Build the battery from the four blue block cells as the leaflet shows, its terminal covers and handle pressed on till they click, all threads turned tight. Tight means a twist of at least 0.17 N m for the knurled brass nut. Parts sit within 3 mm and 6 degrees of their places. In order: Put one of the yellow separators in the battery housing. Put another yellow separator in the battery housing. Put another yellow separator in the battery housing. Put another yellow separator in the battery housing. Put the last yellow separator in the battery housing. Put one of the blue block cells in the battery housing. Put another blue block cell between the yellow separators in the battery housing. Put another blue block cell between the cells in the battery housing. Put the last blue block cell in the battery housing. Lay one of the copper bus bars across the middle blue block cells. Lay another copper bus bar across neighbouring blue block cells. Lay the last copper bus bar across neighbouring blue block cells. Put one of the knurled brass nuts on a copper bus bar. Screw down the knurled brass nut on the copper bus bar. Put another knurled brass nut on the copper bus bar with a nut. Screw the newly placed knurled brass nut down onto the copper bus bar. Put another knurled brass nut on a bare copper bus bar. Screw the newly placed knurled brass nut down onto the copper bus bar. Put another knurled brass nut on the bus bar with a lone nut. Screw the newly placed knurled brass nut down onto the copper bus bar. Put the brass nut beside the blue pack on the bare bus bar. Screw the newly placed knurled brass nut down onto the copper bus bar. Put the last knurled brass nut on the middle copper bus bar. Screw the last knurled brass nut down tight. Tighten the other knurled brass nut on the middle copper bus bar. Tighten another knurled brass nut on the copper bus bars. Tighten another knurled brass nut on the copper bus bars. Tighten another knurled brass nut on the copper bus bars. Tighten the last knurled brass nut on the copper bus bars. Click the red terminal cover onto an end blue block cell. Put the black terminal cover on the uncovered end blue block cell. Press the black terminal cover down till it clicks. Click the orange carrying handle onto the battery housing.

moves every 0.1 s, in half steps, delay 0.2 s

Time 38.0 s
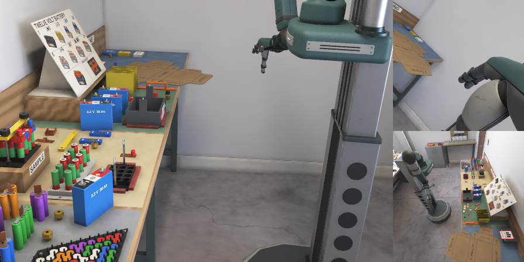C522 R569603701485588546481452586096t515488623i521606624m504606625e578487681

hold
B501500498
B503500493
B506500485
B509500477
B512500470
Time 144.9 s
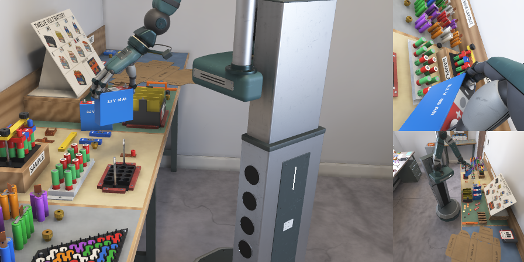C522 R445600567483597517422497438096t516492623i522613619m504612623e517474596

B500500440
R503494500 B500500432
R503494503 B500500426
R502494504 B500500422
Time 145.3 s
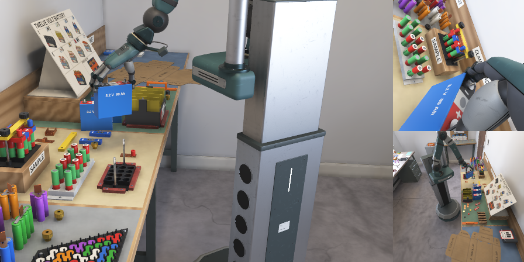C522 R441600583486597519414497450096t516492623i522613619m504612623e517474602

B500500421
B500500421
Rt499537500i499471506m500475502 B500500422
B500500427
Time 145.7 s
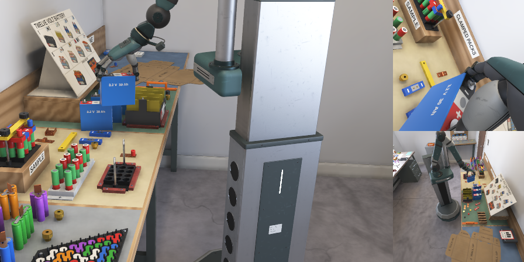C522 R442600610490597522405497470096t516492623i522613619m504612623e520474611

B500500434
R501494499 B500500443
B500500453
B500500464
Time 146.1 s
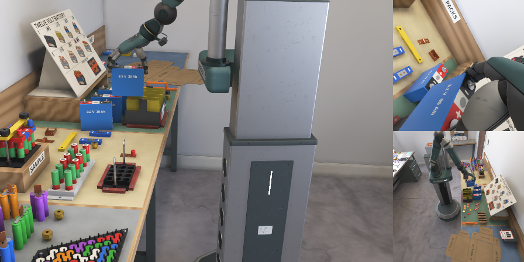C522 R447600634495597523400497491096t516492623i522613619m504612623e523474619

B500500475
R500496497 B500500489
hold
hold
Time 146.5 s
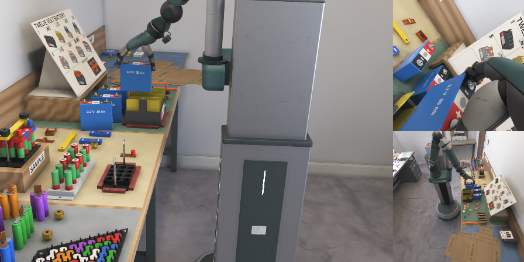C522 R452600647498597524400497502096t516492623i522613619m504612623e526474623

hold
hold
R514492491499502499500
R526490483496502496500
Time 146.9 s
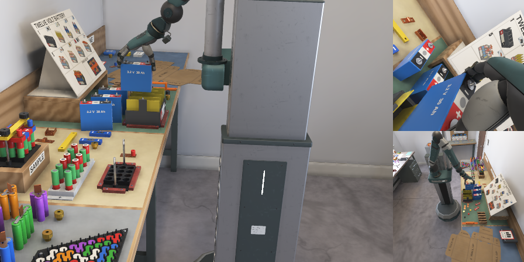C522 R452600647498597524400497503096t516492623i522613619m504612623e526474623

R532490480494504497500t498536500m500474502
R529490483494504497500
R518492489
hold
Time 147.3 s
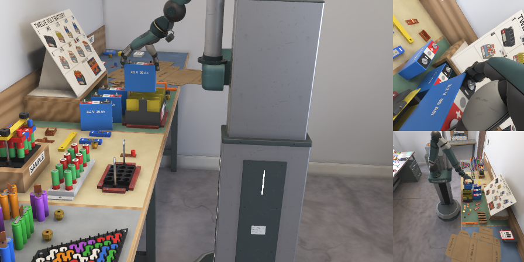C522 R455600644500598522400499504096t516492623i522613619m504612623e529473621

hold
hold
R503496500
R503498500
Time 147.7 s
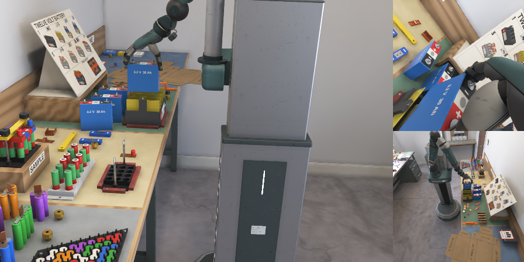C522 R458599643501598520400500505096t516492623i522613619m504612623e531472621

R503508500
R501520499501498501500
R500524500
R500520500
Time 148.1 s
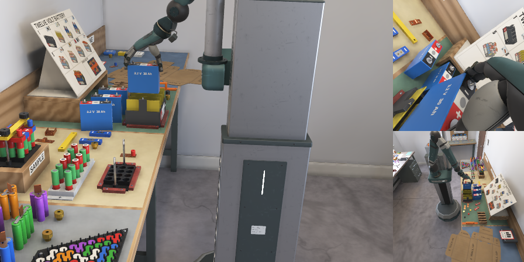C522 R459601643501598520400500505096t516492623i522613619m504612623e530472621

R503508500
hold
hold
R500494500
